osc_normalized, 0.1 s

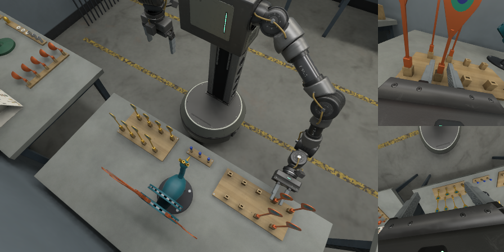R 381 -71 414, 0 0 -100, 0 100 0, 110. L 547 643 45, 99 4 -14, 4 -100 0, 30. Base. Camera 841 430 1031, -33 -28 -90, -59 81 -4

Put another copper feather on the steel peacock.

[0.000, 0.000, 0.000, 0.000, 0.000, 0.000, -1.00, 0.000, 0.000, 0.000, 0.000, 0.000, 0.000, 0.85, 0.000, 0.000, 0.000]
